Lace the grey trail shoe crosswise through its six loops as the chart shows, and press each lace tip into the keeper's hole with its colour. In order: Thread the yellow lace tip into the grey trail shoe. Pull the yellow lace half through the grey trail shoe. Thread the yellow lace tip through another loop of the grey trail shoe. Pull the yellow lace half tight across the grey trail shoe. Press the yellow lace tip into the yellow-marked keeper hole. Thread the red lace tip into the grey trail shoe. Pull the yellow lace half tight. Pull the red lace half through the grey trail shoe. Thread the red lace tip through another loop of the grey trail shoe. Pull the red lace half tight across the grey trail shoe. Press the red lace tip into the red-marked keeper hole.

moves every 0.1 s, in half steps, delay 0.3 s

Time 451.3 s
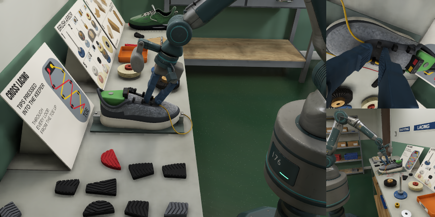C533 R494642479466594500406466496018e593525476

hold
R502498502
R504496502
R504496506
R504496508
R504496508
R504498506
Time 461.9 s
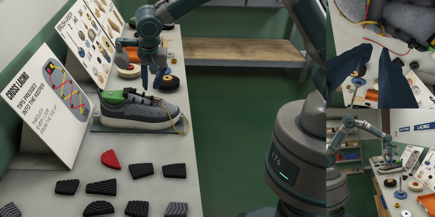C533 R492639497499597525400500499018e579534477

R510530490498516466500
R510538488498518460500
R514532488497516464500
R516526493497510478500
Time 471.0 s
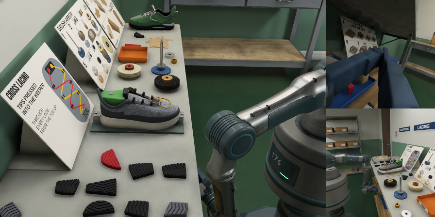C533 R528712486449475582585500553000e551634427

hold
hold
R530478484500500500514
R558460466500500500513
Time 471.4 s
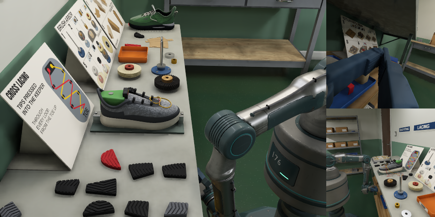C533 R528712486449476582585500553000e551634427

R572450456
R569450459
R562442467494504501500
R552432474484508502500
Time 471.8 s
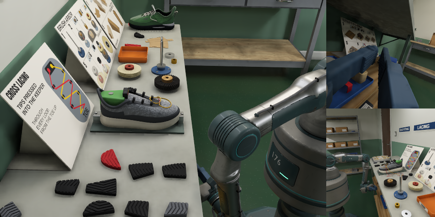C533 R534708482448476582584500553014e554630421

R535416488472516502500
R521402500459522505500
R514396505454524504500
R513396507450524504500
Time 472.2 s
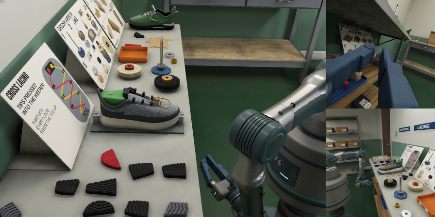C533 R547696475449480584585503552013e563617406

R508400506450524503500
R503406506448526503500
R493418507443528505500
R484426509438530504500
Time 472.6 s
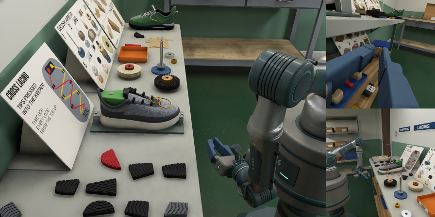C533 R550675475463508593592519535013e570575412

R477430507433532504500
R472430507430534506500
R470430507430534506500
R471432505431532505500
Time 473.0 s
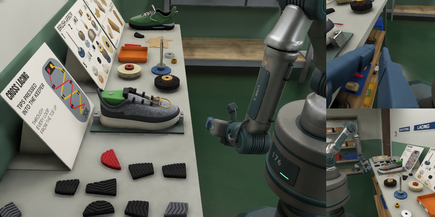C533 R550659476479542588595529509013e586537437

R479450502453520504500
R491478500481508504500
hold
hold
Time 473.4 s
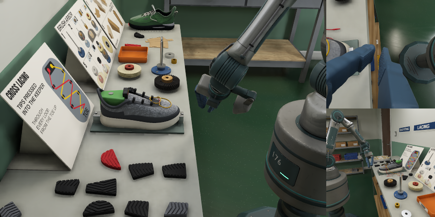C533 R543643477497584553590525465013e607520463

hold
hold
hold
R504498500
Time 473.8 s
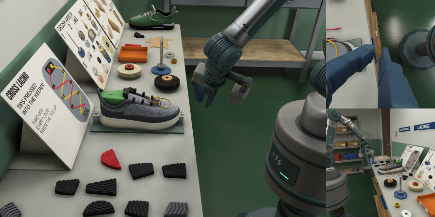C533 R542641477498589546589523460013e610519465

hold
hold
hold
R476480495477522504500
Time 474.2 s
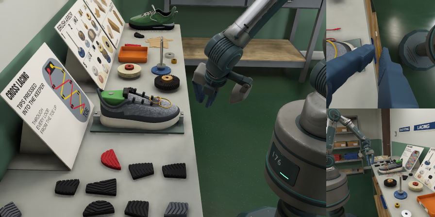C533 R542641477498589546589523460013e610519465

R451460487457544509500
R438450486447552511500
R436454484449550512500
R433462487460546510500
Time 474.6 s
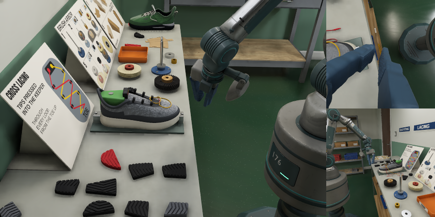C533 R539638476500593537583520448013e610518467

R427470488472540507500
R420482490486534505500
R420490491496528502500
R418492490499526502500
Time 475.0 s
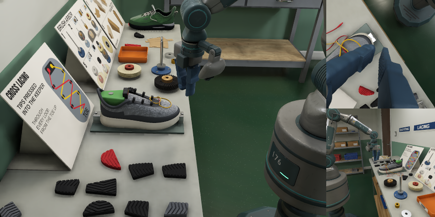C533 R524630472501600504558503419013e608519472

R423492492499524502500
R453494497501516503500
hold
R503496499
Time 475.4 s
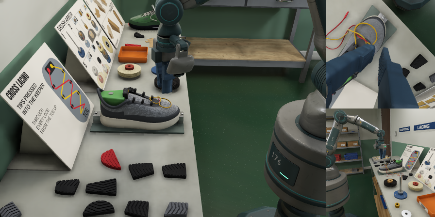C533 R506628470501600500539500408013e595524473

hold
R501500504500494500500
R496506535500466500500
R492512566500438500500
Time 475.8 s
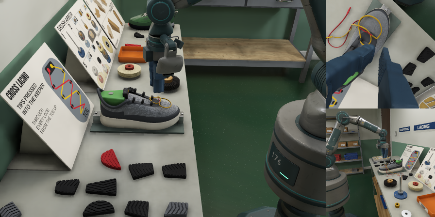C533 R502627470500600501534501406013e590527473

R490520580500424500500
R491528575501422498500
R492534568503424500500
R493536560503430500500
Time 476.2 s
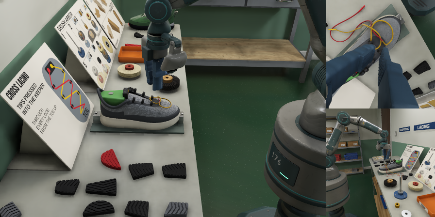C533 R500630479500600500562500421013e588528475

R499522536503456501500
R500506511501484502500
hold
hold
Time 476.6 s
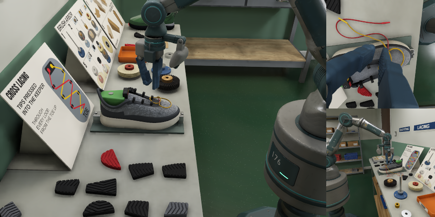C533 R498637494500600500593499463013e583531481

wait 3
R503498497
hold
R501496497
hold
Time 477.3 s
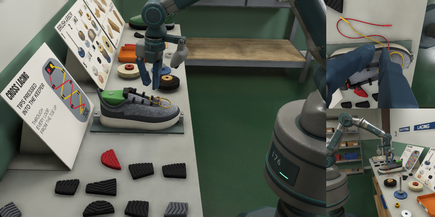C533 R498638494500600500594500466013e583532482

hold
R512518509508478497505
R519538517514458497500
R520546517514454498500
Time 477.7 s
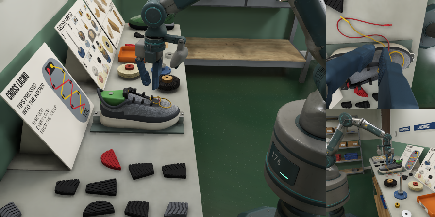C533 R497638494500600500594500466013e583532482

R517540515512458498500
R513536509508474499500
R506534502504492500500
R504532496
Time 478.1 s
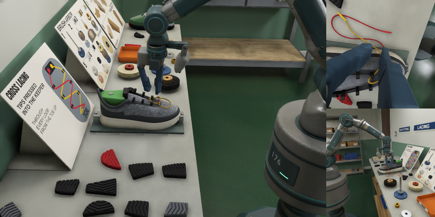C533 R500644497500600507599501489018e582532482

R502528496
R504516496
hold
hold
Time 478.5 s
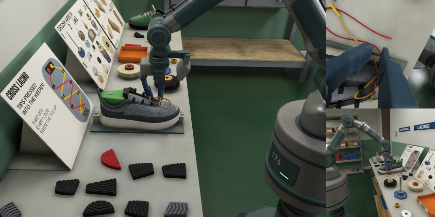C533 R501653498500599511600500501018e579534481

hold
R502496500500500500482
hold
hold
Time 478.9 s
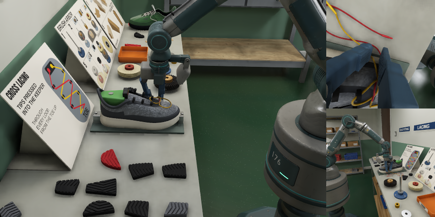C533 R502655497500599511600500500018e578535481

R502498498
hold
hold
hold
hold
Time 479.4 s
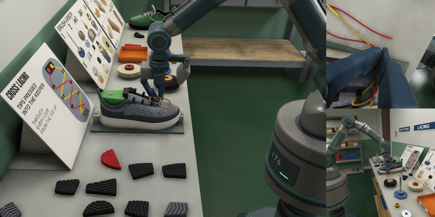C533 R502655497500599511600500500001e578535481

hold
R502472502
R502448502
R506436492498508502500
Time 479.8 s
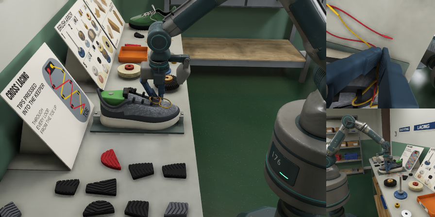C533 R502655497500599511600500500001e578535481

R508434482496518502500
R509430470492526502500
R511426461490532501500
R513424456488536501500
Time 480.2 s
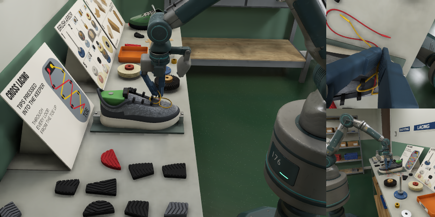C533 R502647497500599510600500498001e582532481

R511428459488534502500
R508454475492522500500
hold
R501498497
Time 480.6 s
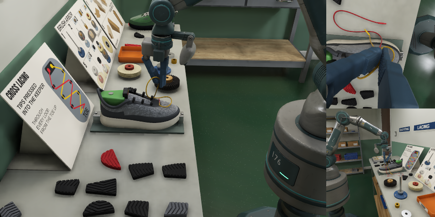C533 R504631489500600504597501475001e590527479

R502498499
hold
hold
hold
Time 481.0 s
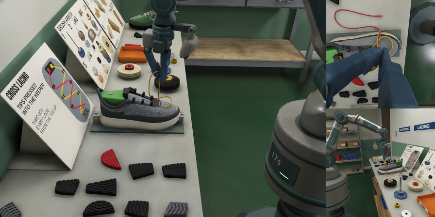C533 R504626486500600500594500466001e592526478

hold
hold
hold
hold
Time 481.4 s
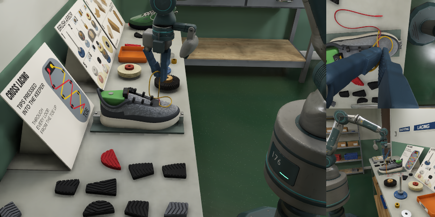C533 R504626486500600500594500466001e592526478

hold
hold
R529476492501522502500
R554454485501546502500
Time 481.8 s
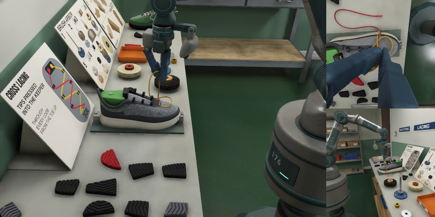C533 R504626486500600500594500466001e592526478

R568442481500556500500
R566448483500554500500
R563456485500550500500
R563462484499544498500
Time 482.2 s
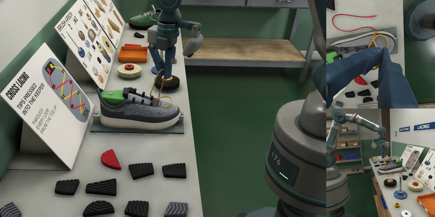C533 R510621485499600500587501451001e599522477

R565470484499536499500
R565478486498530499500
R566482486498528499500
R562484487500526500500
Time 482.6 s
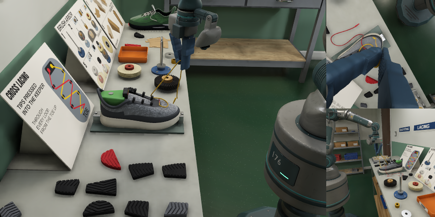C533 R523612482500600501563501422001e613517475

R539490492500516500500
R515496496
hold
hold
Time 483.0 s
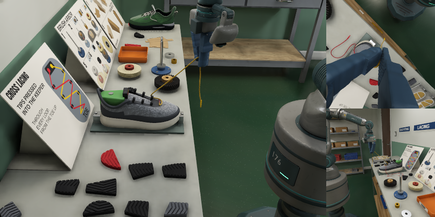C533 R537608479499600501545501411001e627514474

hold
hold
hold
hold
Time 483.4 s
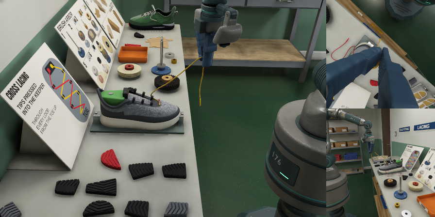C533 R538608478500600500543500410001e629514474

hold
hold
hold
hold
